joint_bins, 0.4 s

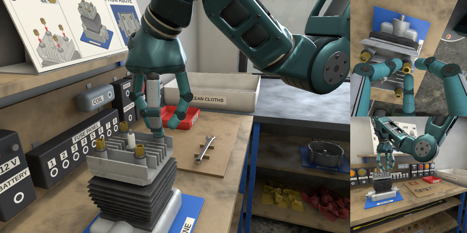R joints -58 23 108 -33 -103 -140, 354 331 1059, 0 0 -100, -100 -5 0, 25, tips 0 -21 152, 18 10 153, -18 10 153. Torso joints 813. Base. Camera 81 627 1231, 58 -72 -37, -79 -62 -4

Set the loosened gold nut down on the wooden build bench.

128 128 127 128 128 128 42 128 128 128 128 128 128 128 128 128 128 128 128 128
